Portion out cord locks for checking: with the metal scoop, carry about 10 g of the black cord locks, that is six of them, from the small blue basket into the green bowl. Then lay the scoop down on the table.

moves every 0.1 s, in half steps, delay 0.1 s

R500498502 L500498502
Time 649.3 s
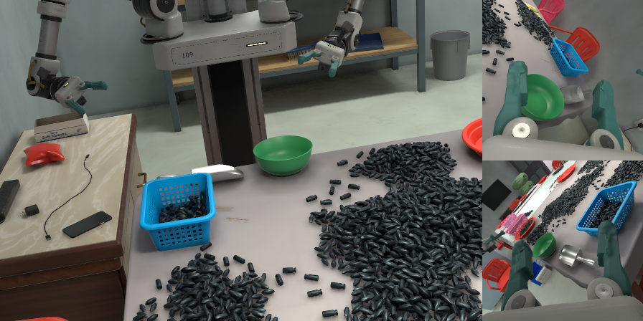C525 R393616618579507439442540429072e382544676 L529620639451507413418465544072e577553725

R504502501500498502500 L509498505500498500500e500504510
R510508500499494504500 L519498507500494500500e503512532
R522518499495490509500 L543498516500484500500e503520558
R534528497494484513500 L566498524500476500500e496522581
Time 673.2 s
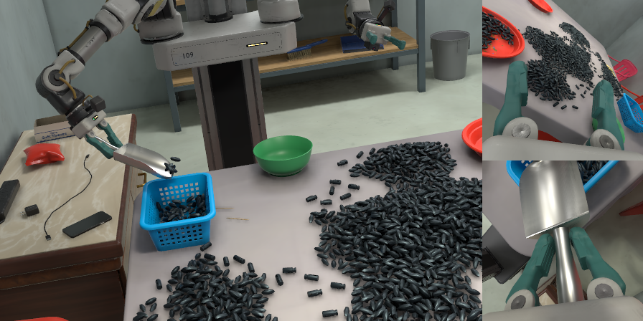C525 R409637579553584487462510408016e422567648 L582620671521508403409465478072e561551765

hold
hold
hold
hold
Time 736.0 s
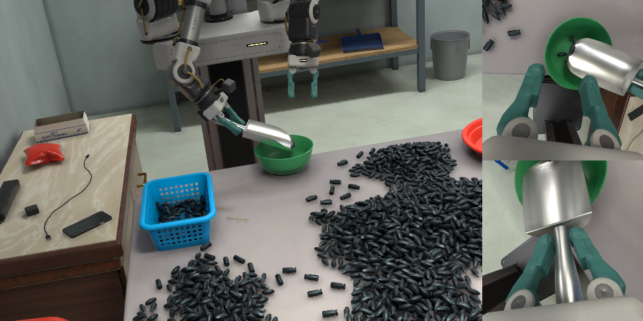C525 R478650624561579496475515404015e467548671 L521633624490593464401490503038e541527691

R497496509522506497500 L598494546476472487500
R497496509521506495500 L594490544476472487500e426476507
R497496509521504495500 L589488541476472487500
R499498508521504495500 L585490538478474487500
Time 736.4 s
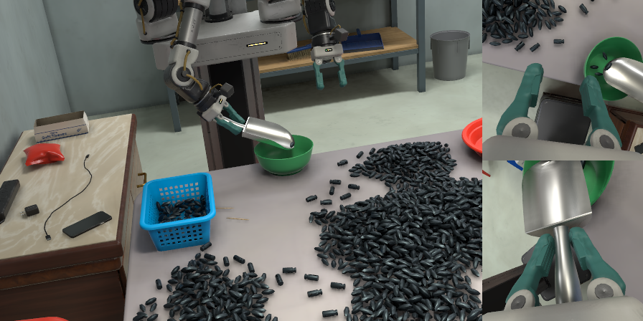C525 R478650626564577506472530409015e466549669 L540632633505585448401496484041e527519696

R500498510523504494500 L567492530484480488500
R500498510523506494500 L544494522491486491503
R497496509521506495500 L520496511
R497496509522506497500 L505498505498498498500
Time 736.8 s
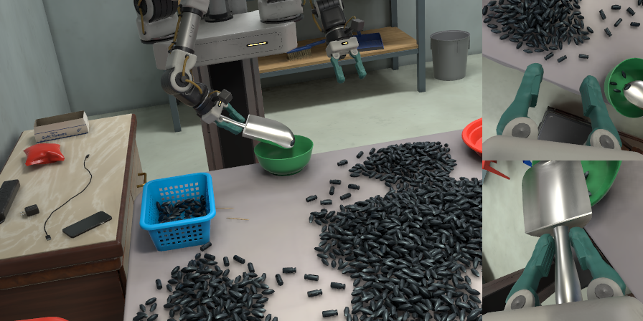C525 R478650627566573516470546416015e464551666 L552631638517579441404500472041e524519696

R497496509524504496500
R497498509523504494500
R499498508521506495500
R499498508521506495500
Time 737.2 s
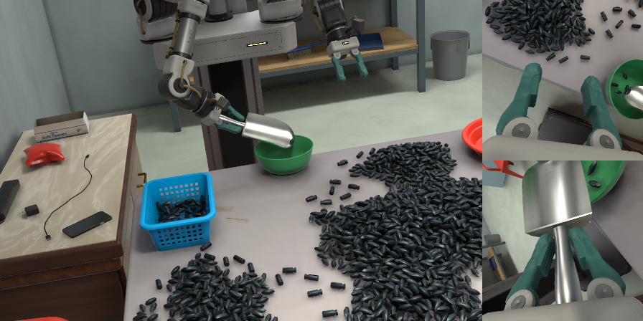C525 R478650629569568525469559426015e462554663 L553631638517579441404500472044e524519696

R499496508524506496500
R499496506524506496500
R499496504522506497500
R498498502522506497500
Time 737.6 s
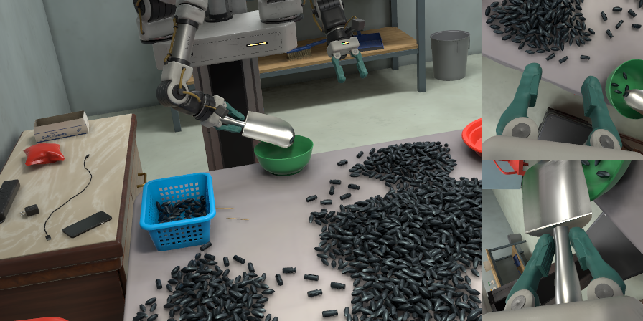C525 R478649630572561533467571438015e461557661 L553631638517579441404500472044e524519696

R500496502522506497500
R500496502524506496500
R500496500522506497500
R500496498522506497500
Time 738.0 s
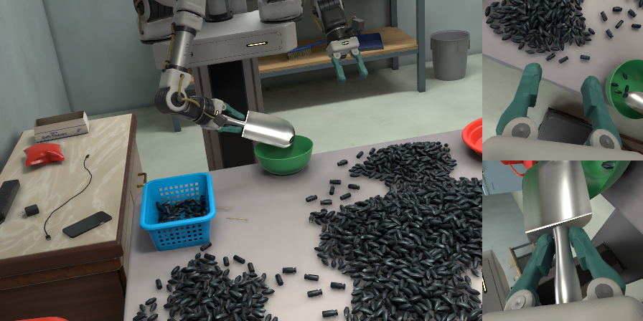C525 R478649630574554539466581452015e459560658 L553631638517579441404500472044e524519696

R500496498522506497500
R500496500522508499500
R500496500522508499500
R500494500522506497500
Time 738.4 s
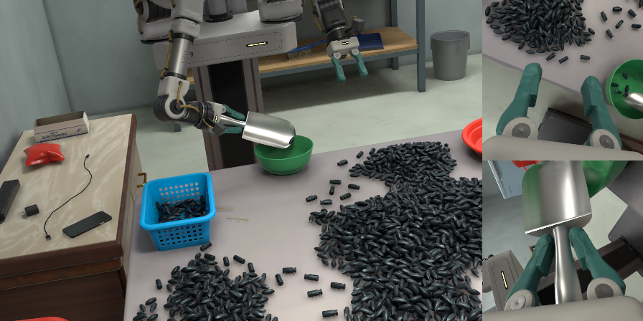C525 R479649629577547543465588467015e456564656 L553631638517579441404500472044e524519696

R500496500524506496500
R500496500524506498500
R502496500522506499500
R500496500522508499500
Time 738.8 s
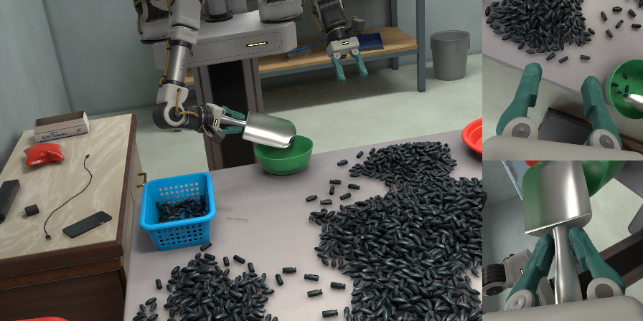C525 R479648629579538547465592483015e454568654 L553631638517579441404500472044e524519696

R500494500522508497500
R500494500522508497500
R502496498522506499500
R502496498522506499500
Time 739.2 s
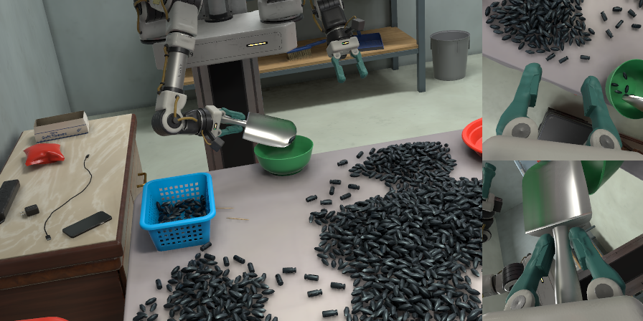C525 R479647629582530548466594500015e452571652 L553631638517579441404500472044e524519696

R502496498522508501500e483510493
R502494498522510501500
R501492496522508501500
R501494496523508503500
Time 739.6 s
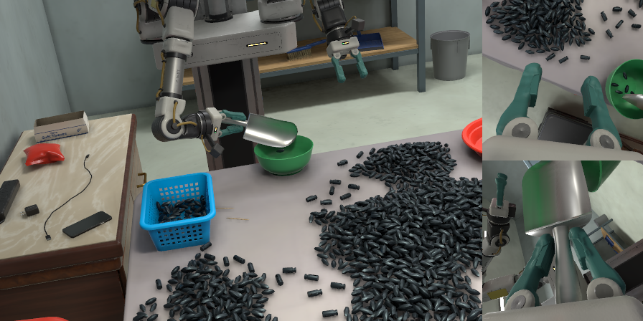C525 R480647628585522548466592517015e449573651 L553631638517579441404500472044e524519696

R503494495523508503500e481506493
R503494495521510503500e477498493
R503492495521510503500
R503492495521510503500
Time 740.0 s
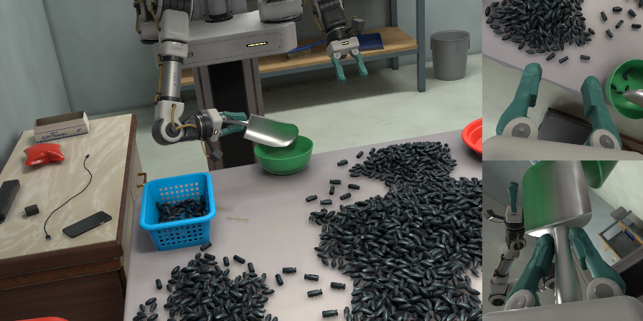C525 R481646626587517546465588533015e446574650 L553631638517579441404500472044e524519696

R503492495521508503500 L500498502
R503494493521510503500
R503494493521510503500
R503494495521510503500
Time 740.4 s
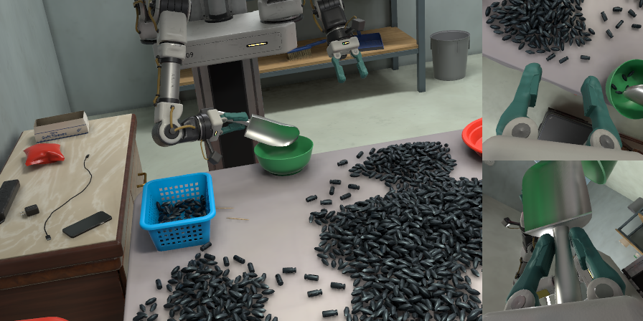C525 R482645625590513542466581548015e445574649 L553631638517579441404500472044e524519696

R503494495521510503500
R505494495521512503500
R505494493521512503500
R503494495521512503500
